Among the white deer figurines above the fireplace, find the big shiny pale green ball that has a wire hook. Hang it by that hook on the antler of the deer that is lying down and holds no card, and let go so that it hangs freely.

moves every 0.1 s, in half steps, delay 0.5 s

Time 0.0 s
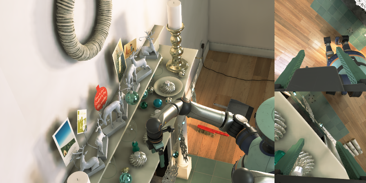C543 R484867520500600500541500409080e518838574 L555829425500600500460500591080e617803430

hold
R500496500 L500496500
R500486500e500486500 L500486500e500486500
R500472500e499472502 L500472500e501470498
R500460500e500460500 L500460500e501460498
R500452500e501454498 L500452500e496458502
R500448500e502452497 L500450500e494456508
R500456500e501458498 L500456500e498458506
R500456500e501458498 L500454500e499456509
R500458500e500458500 L500456500e501456506
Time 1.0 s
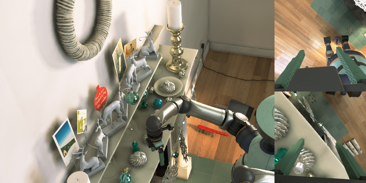C543 R484863520500600500541500409080e518835574 L555825425500600500460500591080e617800430

R500460500e500460500 L500460500e501460498
R500462500e499462502 L500462500e502462494
R500460500e500460500 L500460500e500458497
R500460500e500458500 L500460500e501460498
R500458500e500458500 L500458500e500458503
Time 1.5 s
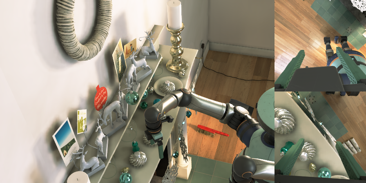C543 R484849520500600500541500409080e518823574 L555811425500600500460500591080e616788431

R500460500e500460500 L500462500e501460498
R500466500e498462503 L500466500e504462491
R500478500e498470506 L500478500e507468490
hold
L500498500
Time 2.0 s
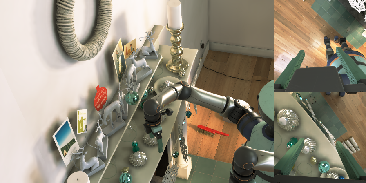C543 R484839520500600500541500409080e518811574 L555801425500600500460500591080e617777431

hold
hold
hold
R511494495500506503496e506488502
R523490489501512506500e512476507
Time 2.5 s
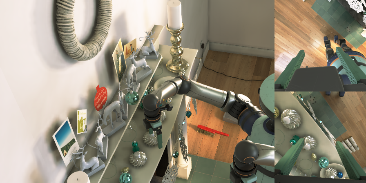C543 R484832520499600500541500409080e518803575 L555794425499600500460500591080e618768430

R534490480495528506500e518468516
R542490473488544503500e523464522
R542488476488554499500e525466516
R539486481492560494500e519474504
R533484485495564494500e514478498
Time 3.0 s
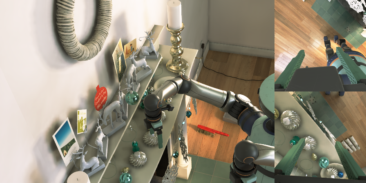C543 R485831520498600500538501408076e518802575 L555794425500600500460500591080e617769430

R529482487498566496500e515478493
R524482488500566500500
R519482491503564502500
R514484495505564506500
R508484496505564511500
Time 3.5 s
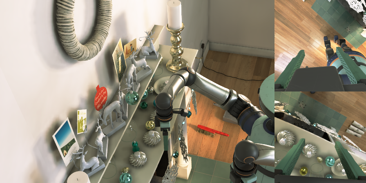C543 R495828514496600494499494400076e524794578 L555794425500600500460500591080e618768430

R504486498502564514500
R502486501501562518500e527470490
R498488503502560521500e528468488
R494488505501560523500e527472487
R489490509501560526500
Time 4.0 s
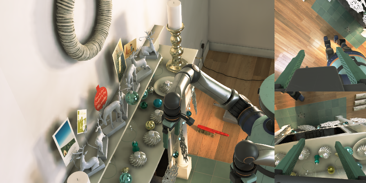C543 R501823511491600499437494423076e528788575 L555794425500600500460500591080e617768430

R483490513500558530500
R481490516498556533500
R479490519498554536500
R474490526499552539500
R472490529498550540500
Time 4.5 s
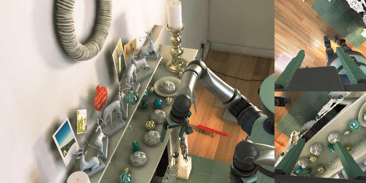C543 R500820512475596510407479470076e535780572 L555794425500600500460500591080e617768430

R467490535497548545500
R464488538497544548500
R461486546496542549500
R457486553497538552500
R452482562498534553500e492506514
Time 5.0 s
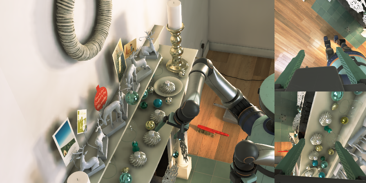C543 R495817516457586525413452513076e541775569 L555794425500600500460500591080e617768430

R451480571499532556500e486510522
R449478579498528558500e492508529
R454474583502522556500e487514538
R461474581502516548500e485516541
R468478571502512538500e486518539
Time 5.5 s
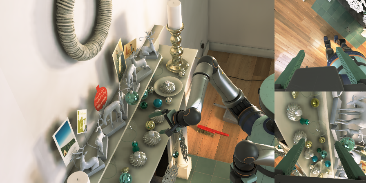C543 R484813530435560547460420545076e546772568 L555794425500600500460500591080e617768430

R480484547501508526500e490514527
R491492526502506514500
R497496510
hold
hold
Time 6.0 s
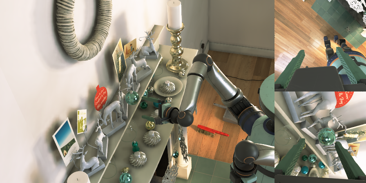C543 R472807551426525562512414549076e542775577 L555794425500600500460500591080e618768430

R489504512e489512515
R477508525e482524529
R464512536e478532536
R459514539e476536537
R462510534e482530531
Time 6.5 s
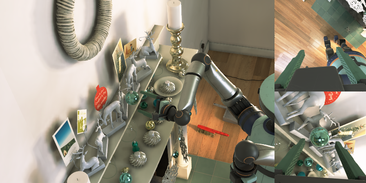C543 R470805556426518565522415548076e541777581 L555794425500600500460500591080e618768430

R468508526e485526524
R481504516e487522518
R489502509e491516513
R495500504
hold
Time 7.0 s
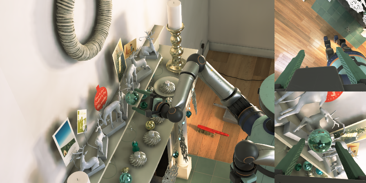C543 R462808564426518565522415548076e536784588 L555794425500600500460500591080e618768430

hold
R500500500500498500497
R500500500500498500496
R502500501500500500497
hold
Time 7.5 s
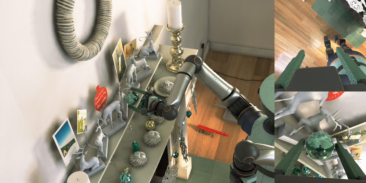C543 R458809568426518565522415548076e534788592 L555794425500600500460500591080e618768430

R500500500500500500497
hold
R500500500500500500497
hold
hold
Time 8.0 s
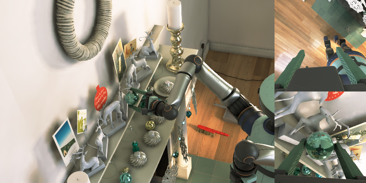C543 R458809568426518565521415548070e534788592 L555794425500600500460500591080e618768430

hold
R500498500
R501496498498500496500
R505492496496500492500
R508488496495500489500
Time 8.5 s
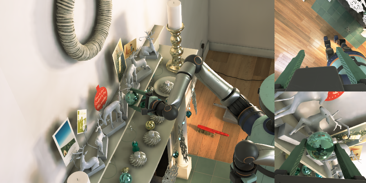C543 R458809568426518565521415548066e534788592 L555794425500600500460500591080e618768430

R508490496495500489500
R510492497497500490500
R514496495
R518498493
R520500493
R523500492
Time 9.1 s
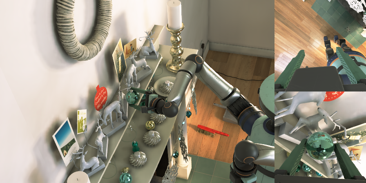C543 R459807567427524564516415550066e534788592 L555794425500600500460500591080e618768430

R523500492
R520500493
R516500495
R511500495
hold
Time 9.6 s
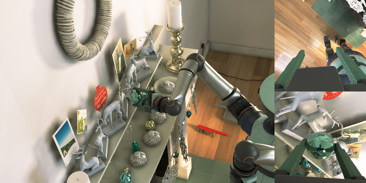C543 R463806566428527564513415551066e536786592 L555794425500600500460500591080e618768430

hold
R500500500
hold
hold
R502500507
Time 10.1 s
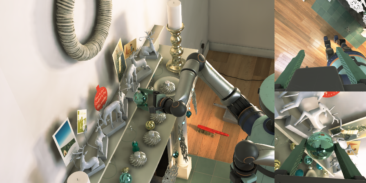C543 R468806564428527564513415551066e536786592 L555794425500600500460500591080e618768430

R505500516500498500500
R512500534502494501500
R516500549500490503500e519532569
R523500564499486502500e516564593
R526500573498484499500e516594603
R528502580500484500500e520616599
R529500583500482500500e527626584
R530500584500482500500e535630570
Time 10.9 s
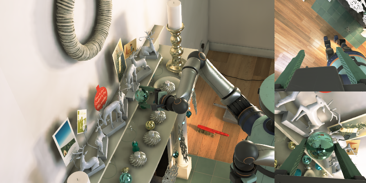C543 R470806569426526562512415551066e538787597 L555794425500600500460500591080e618768430

R530500584500484500500e540624554
R527502584500484500500e546618539
R526500583500482500500e555606530
R526500586500482500500e563588522
R525500588501482498500e565572516
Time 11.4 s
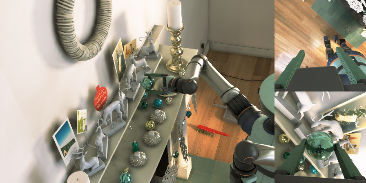C543 R477806587418526550505415553066e544813623 L555794425500600500460500591080e617768430

R522498585500482500500e551566505
R515500581499482502500e538556498
R505500575500484500500e534536500
R496500566500486500500
R488500561500486500500
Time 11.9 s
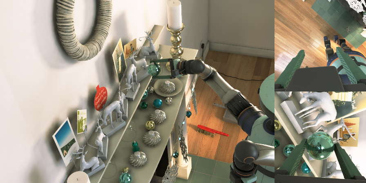C543 R485806613410527534495415553066e558843633 L555794425500600500460500591080e618768430

R478500558500488500500
R467502555500490500500
R463502550500490500500
R466504540500492500500e486490499
R470502530502496501500
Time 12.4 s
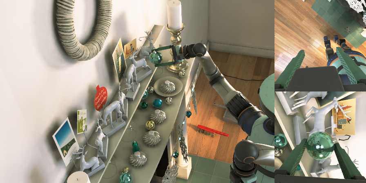C543 R488807634406527519486416552066e569856634 L555794425500600500460500591080e617768430

R477502521502498501500
R486502512
R494500505
hold
hold
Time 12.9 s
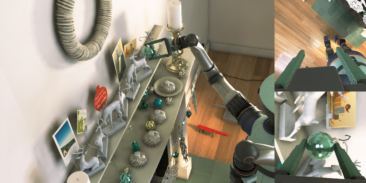C543 R479807647404528510481416551066e568854634 L555794425500600500460500591080e617768430

hold
R506504499501498496500
R507506500501498491500
R502504504501498491500
R497502508501498491500
R489502515
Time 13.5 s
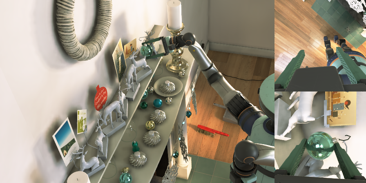C543 R476808650404527509481415550066e567853634 L555794425500600500460500591080e618768430

R484504518501500498500
R485504517502500501500
R489502512
R492502511502500501500
R492504511
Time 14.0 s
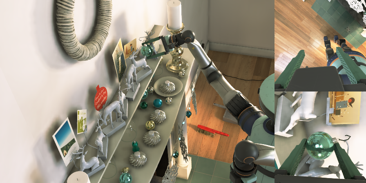C543 R477809651406533508475416549066e566851634 L555794425500600500460500591080e618768430

R490504510
R491506509502500501500
R492506504500500507500
R493506500496500512500
R494506498496500512500e505524496
